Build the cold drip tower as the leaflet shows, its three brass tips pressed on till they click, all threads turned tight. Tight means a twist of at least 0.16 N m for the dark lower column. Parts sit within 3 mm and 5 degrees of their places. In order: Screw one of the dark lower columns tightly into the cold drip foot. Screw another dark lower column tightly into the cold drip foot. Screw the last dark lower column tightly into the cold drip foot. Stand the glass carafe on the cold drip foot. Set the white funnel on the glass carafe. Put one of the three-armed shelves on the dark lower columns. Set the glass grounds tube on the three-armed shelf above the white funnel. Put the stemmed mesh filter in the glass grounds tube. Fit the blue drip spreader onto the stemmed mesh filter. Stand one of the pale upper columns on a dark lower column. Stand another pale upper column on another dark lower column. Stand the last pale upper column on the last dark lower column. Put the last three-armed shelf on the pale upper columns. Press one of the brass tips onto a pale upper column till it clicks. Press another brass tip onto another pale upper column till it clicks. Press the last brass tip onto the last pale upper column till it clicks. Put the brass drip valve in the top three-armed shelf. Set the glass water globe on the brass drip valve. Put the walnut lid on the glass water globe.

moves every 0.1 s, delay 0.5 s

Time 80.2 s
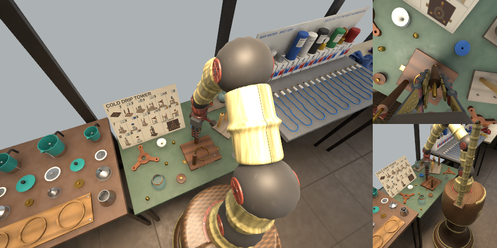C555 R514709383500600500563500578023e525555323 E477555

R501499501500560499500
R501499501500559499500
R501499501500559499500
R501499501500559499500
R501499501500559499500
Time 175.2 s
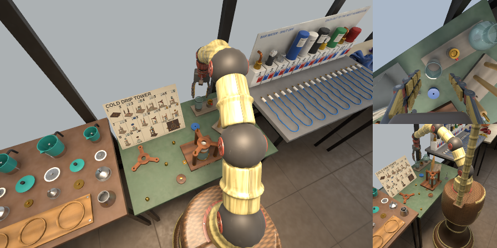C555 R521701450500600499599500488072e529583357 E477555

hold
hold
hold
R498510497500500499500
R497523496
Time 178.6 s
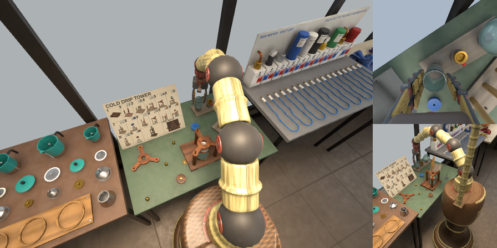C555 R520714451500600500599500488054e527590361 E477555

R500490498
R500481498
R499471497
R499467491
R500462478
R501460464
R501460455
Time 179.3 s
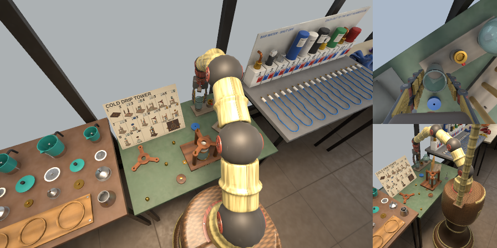C555 R520713451500600500599500488054e528590360 E477555

R500463452
R500466451
R500468450
R501470448
R501471447
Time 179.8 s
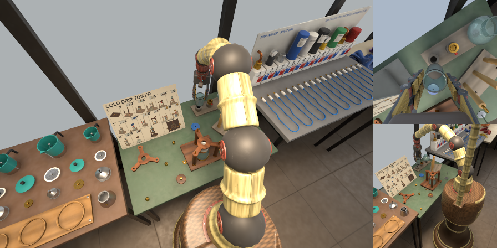C555 R520696441500600501599500488054e528575351 E477555

R501473446
R500474446
R500477444
R501479444
R501483443
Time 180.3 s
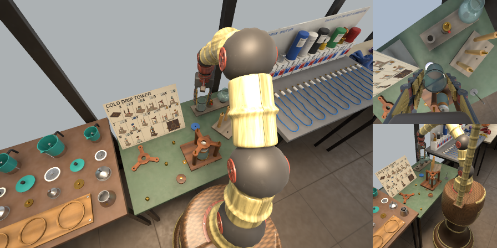C555 R521680417500600501599500488054e529555330 E477555

R501487443
R501497442
R502508446
R501520460
R501525478
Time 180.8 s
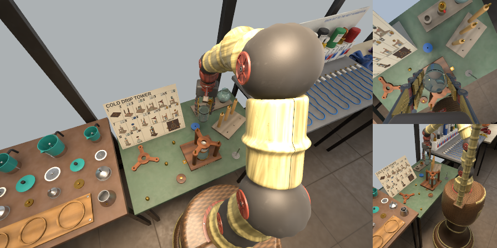C555 R521669390500600501599500488054e531542305 E477555

R501519491
R501507498
hold
hold
R501498498
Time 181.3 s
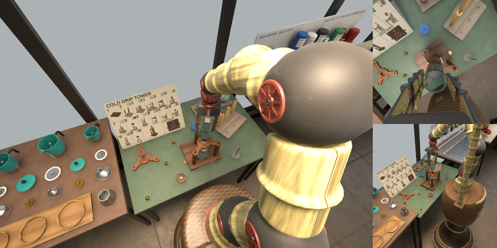C555 R520672367500600501599500488054e532537287 E477555

hold
hold
R501500500
R502500500
hold
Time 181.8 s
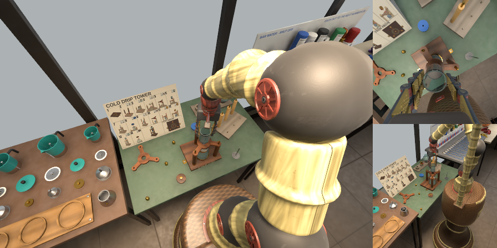C555 R521676365500600500599500488054e532538287 E477555

hold
hold
R500499499
R500501499
R501503499
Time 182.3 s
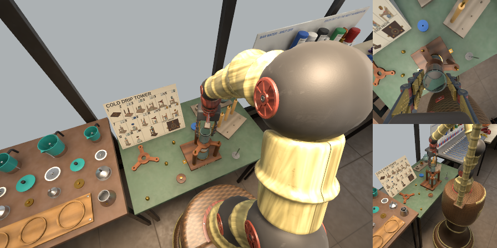C555 R521677365500600500599500488054e532538288 E477555

R501504499
R501504499
R501504499
R501504499
R501504499
R501503499
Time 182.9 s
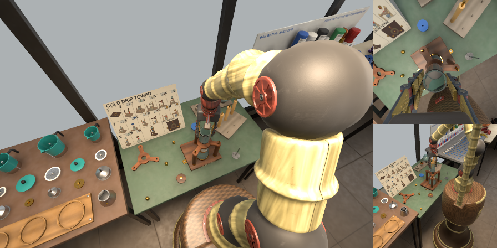C555 R521678365500600500599500488054e532538289 E477555

R501503499
R500504499
R500504499
R501504500
R501504499
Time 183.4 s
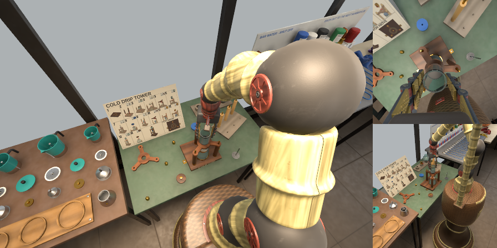C555 R521681365500600500599500488054e532539291 E477555

R501504499
R501504499
R501503499
R501498499
hold
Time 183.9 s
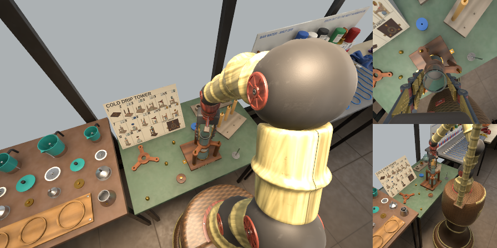C555 R521684365500600500599500488054e532540292 E477555

hold
hold
hold
hold
R500499499500500500514
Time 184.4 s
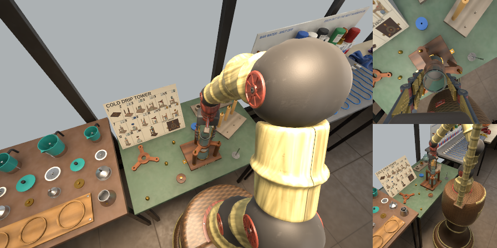C555 R521685365500600500599500488054e531540294 E477555

hold
hold
hold
hold
hold
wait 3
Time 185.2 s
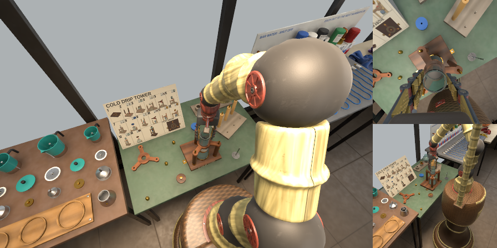C555 R521685365500600500599500488057e531540294 E477555

hold
R501498499
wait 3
R501487499501500500460
R503475499501500500460
R515468500500500500460
R529472499
R543484501
R552497501500500500460
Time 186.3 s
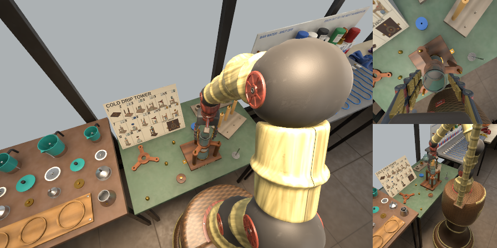C555 R521685365500600500599500488068e531540294 E477555

R555508501
R554513500
R552519499
R549525499
R545532499
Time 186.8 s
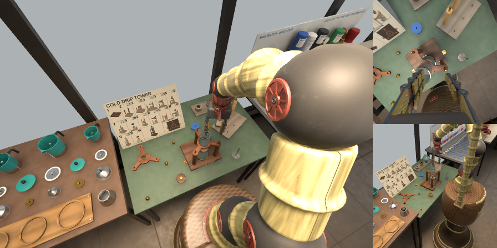C555 R534673365500600500599500488050e535537285 E477555

R540537500
R532543499
R524545500
R515543499500500499500
R507536499
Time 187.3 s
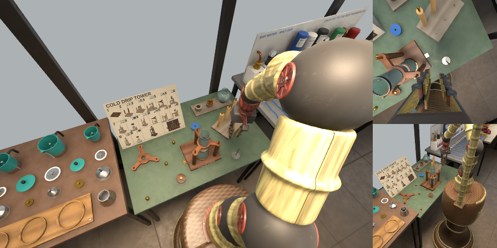C555 R559683365499600500599501488022e541539292 E477555

R502521498
hold
hold
hold
hold
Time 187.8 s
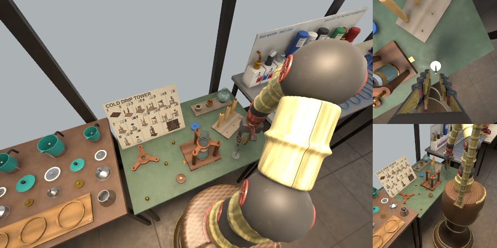C555 R572704365499600500599501488022e551548308 E477555

hold
R499499499
R498499499
hold
hold
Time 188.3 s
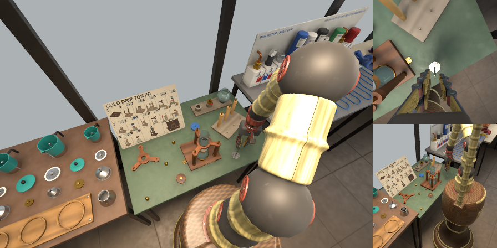C555 R573708365500600500599500488022e552551312 E477555

hold
R500510499
R501521499
R500527499
R500523500
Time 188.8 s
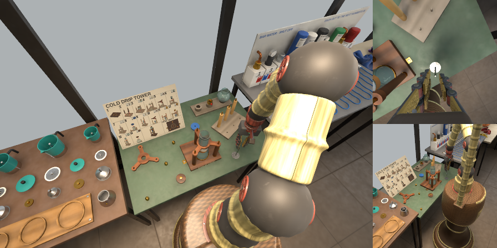C555 R572708365500600500599500488022e552551312 E477555

R499514499
hold
hold
hold
hold
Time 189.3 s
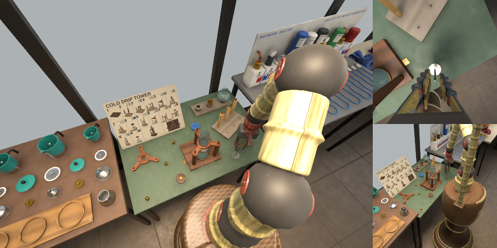C555 R572717365500600500599500488022e554555317 E477555

R500498499500500500478
hold
hold
hold
hold
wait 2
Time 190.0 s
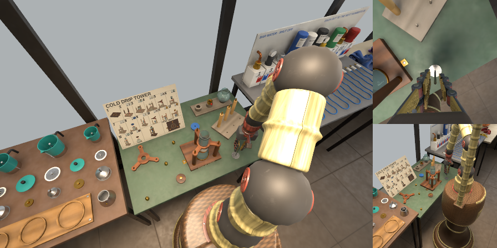C555 R572719365500600500599500488022e555558319 E477555

hold
hold
hold
hold
hold
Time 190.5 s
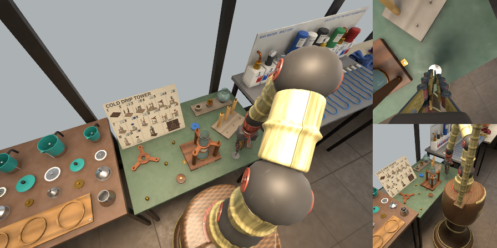C555 R572719365500600500599500488005e555558319 E477555

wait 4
R499485498
R499471498
R496455499
R492448498
R488444500
